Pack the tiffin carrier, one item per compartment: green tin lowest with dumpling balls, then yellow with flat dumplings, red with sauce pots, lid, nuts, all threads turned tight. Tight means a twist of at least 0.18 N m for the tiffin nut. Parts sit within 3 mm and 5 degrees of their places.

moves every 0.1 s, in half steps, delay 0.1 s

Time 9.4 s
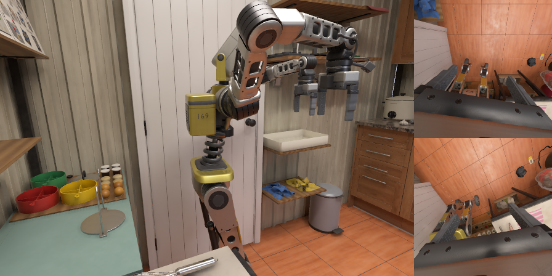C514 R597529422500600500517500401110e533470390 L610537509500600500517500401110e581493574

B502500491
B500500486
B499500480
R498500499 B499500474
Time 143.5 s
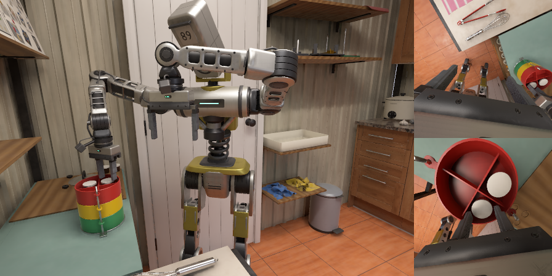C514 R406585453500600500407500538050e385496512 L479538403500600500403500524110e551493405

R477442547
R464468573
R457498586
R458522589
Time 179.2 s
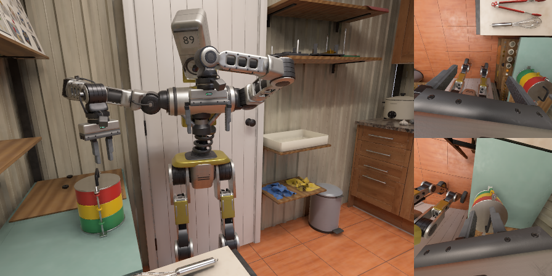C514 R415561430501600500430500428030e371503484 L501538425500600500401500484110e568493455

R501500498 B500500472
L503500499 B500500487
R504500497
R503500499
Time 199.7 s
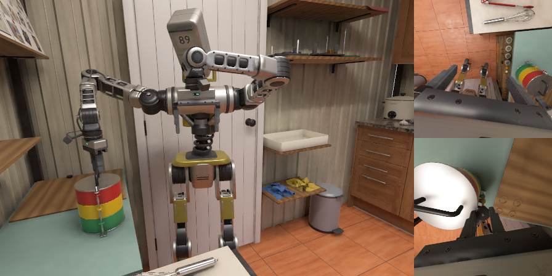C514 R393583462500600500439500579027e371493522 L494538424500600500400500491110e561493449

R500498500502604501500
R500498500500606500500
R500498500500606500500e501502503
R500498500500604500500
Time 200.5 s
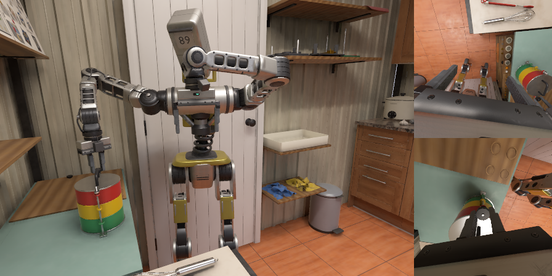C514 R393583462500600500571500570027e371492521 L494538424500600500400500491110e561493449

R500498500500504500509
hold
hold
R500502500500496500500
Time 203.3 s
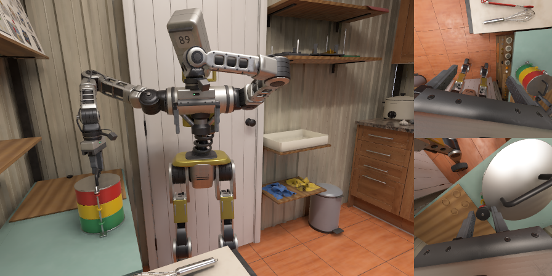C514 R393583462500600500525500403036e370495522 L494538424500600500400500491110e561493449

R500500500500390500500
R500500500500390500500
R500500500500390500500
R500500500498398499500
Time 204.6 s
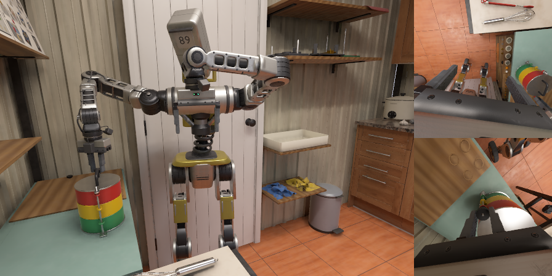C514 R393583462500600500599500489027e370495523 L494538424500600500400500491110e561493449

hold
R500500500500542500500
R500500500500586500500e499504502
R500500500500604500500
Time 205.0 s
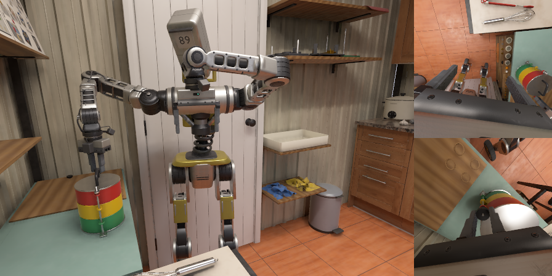C514 R393583462500600500591500459027e370496523 L494538424500600500400500491110e561493449

R500500500500604500500
R500500500500604500500
R500500500500606500500
R500500500500606500500
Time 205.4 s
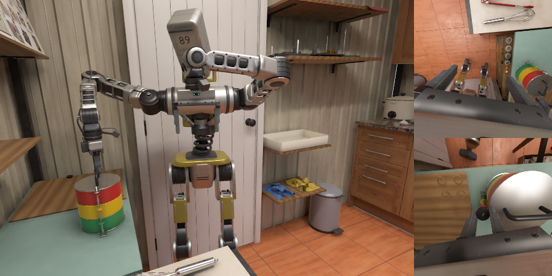C514 R393583462500600500536500407027e370495523 L494538424500600500400500491110e561493449

R500500500500604500500e499502502
R500500500500604500500
R500500500500606500500
R500500500500606500500
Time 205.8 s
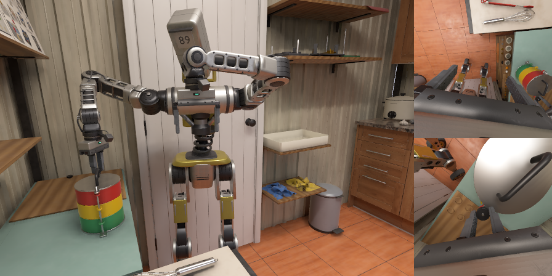C514 R393583462500600500468500405027e370495523 L494538424500600500400500491110e561493449

R500498500500604500500
R500498500500604500500
R500498500500604500500e500502500
R500498500500606500500
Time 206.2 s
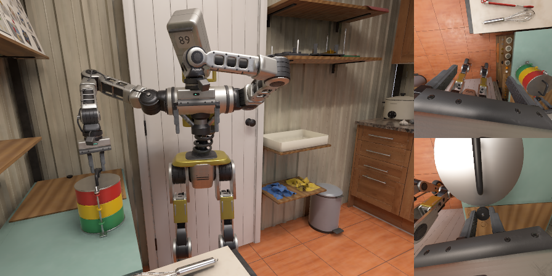C514 R393583462500600500407500464027e371494522 L494538424500600500400500491110e561493449

R500498500500606500500
R500498500500604500500
R500498500500604500500
R500498500500606500500
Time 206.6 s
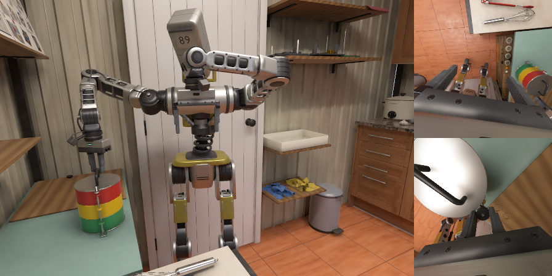C514 R393583462500600500405500531027e371494522 L494538424500600500400500491110e561493449

R500498500500606500500e499502502
R500498500500604500500
R500498500500604500500
R500498500500606500500
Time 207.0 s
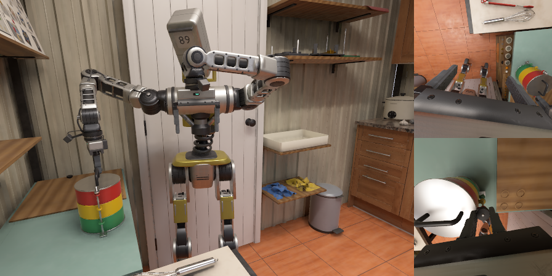C514 R393583462500600500455500589027e371494522 L494538424500600500400500491110e561493449

R500498500500606500500
R500498500500604500500
R500498500500604500500e500504500
R500498500500604500500
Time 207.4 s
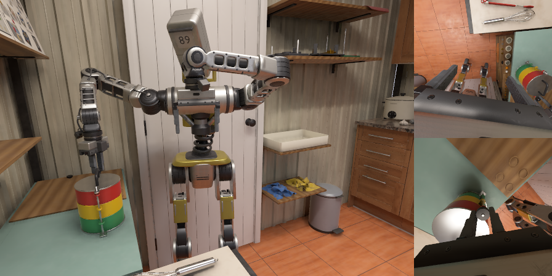C514 R393583462500600500532500595027e371492521 L494538424500600500400500491110e561493449

R500498500500598500500
R500498500500562500500
R500498500500522500510
R500498500500504500509
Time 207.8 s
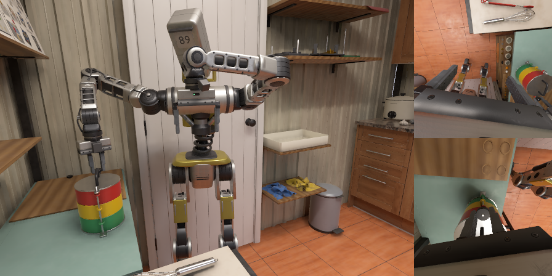C514 R393583462500600500578500563027e371493521 L494538424500600500400500491110e561493449

hold
hold
R500500500500496500500
R500502500500482500500
R500502500500464500500
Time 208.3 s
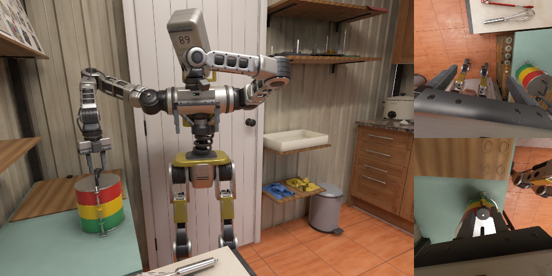C514 R393583462500600500577500563036e371492521 L494538424500600500400500491110e561493449

R500502500500434500500
R500500500500406500500
R500500500500392500500
R500500500500390500500
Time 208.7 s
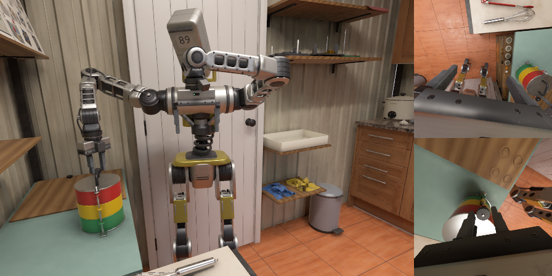C514 R393583462500600500531500595036e371492521 L494538424500600500400500491110e561493449

R500500500500390500500e498508504
R500500500500390500500
R500500500500390500500
R500500500500390500500
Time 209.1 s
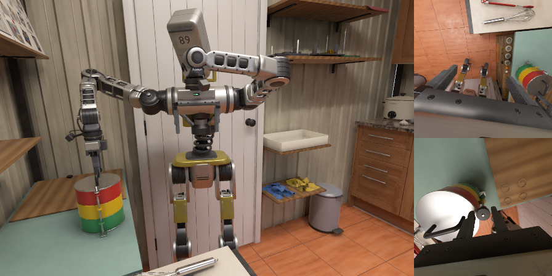C514 R393583462500600500451500587036e371493522 L494538424500600500400500491110e561493449

R500500500500390500500
R500500500500392500500
R500500500500392500500e497508501
R500500500500390500500
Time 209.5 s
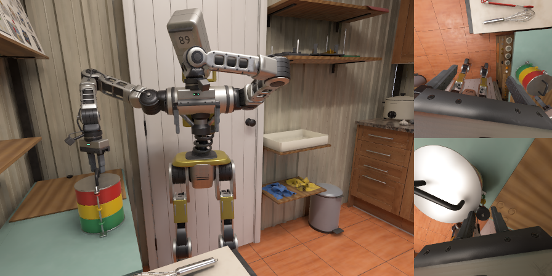C514 R393583462500600500406500533036e371493522 L494538424500600500400500491110e561493449

R500500500500390500500
R500500500500390500500
R500500500500390500500
R500500500500390500500
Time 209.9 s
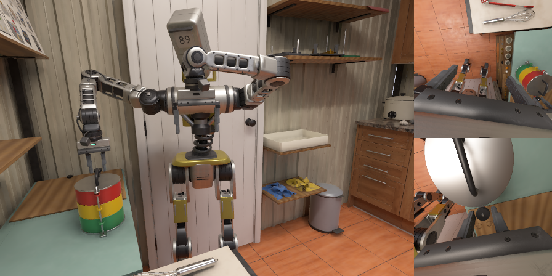C514 R393583462500600500411500453036e370494522 L494538424500600500400500491110e562493449

R500500500500390500500e498506504
R500500500500390500500
R500500500500390500500
R500500500500390500500
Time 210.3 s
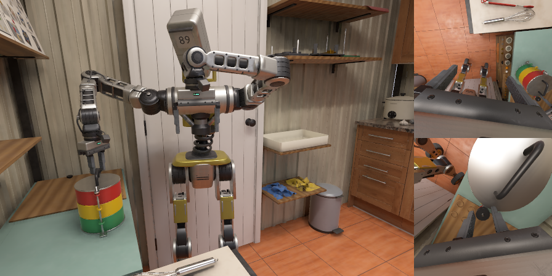C514 R393583462500600500484500401036e370495522 L494538424500600500400500491110e561493449

R500500500500390500500
R500500500500390500500
R500500500500390500500e498506504
R500500500498390499500
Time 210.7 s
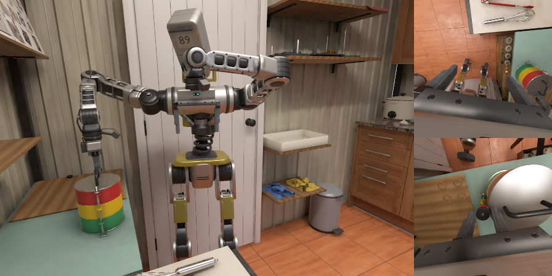C514 R393583462500600501562501421036e370495522 L494538424500600500400500491110e561493449

R500500500498390499500
R500500500500398500500
R500500500500436500500
hold
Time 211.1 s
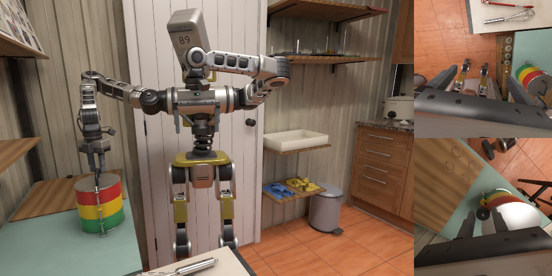C514 R393583462500600500599500486036e370495522 L494538424500600500400500491110e561493449

hold
R500500500500500500488
hold
hold
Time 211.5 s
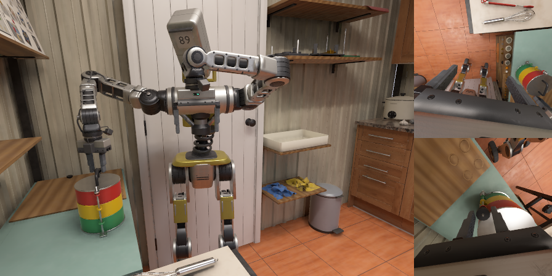C514 R393583462500600500599500490027e370495523 L494538424500600500400500491110e561493449

hold
hold
R500500500500500500497
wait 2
R500500500500544500500
R500500500500588500500
R500500500500604500500e499504502
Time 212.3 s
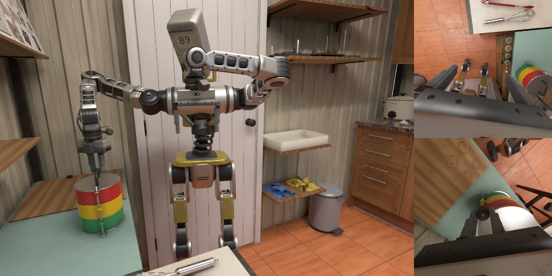C514 R393583462500600500597500477027e370495523 L494538424500600500400500491110e561493449

R500500500500604500500
R500500500500604500500
R500500500500606500500
R500498500502606501500
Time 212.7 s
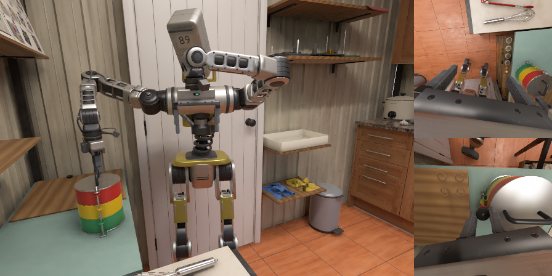C514 R393583462500600500553500415027e370495523 L494538424500600500400500491110e561493449

R500498500502604501500
R500498500500604500500
R500498500500606500500e500504500
R500498500500606500500
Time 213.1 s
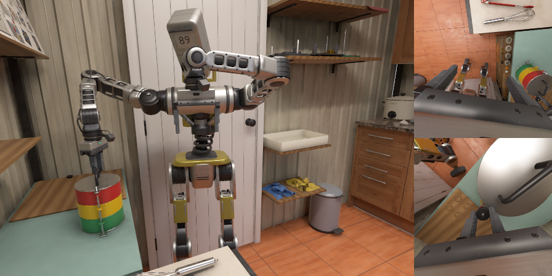C514 R393583462500600500478500402027e371494522 L494538424500600500400500491110e561493449

R500498500500604500500
R500498500500604500500
R500498500500606500500
R500498500500606500500
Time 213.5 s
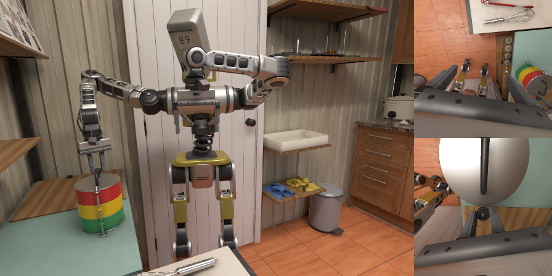C514 R393583462500600500415500447027e371494522 L494538424500600500400500491110e561493449

R500498500500604500500e500502500
R500498500500604500500
R500498500500604500500
R500498500500606500500
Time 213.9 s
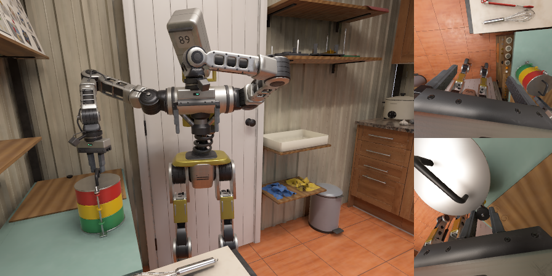C514 R393583462500600500403500522027e371494522 L494538424500600500400500491110e561493449

R500498500500606500500
R500498500500604500500
R500498500500604500500e500506500
R500498500500606500500
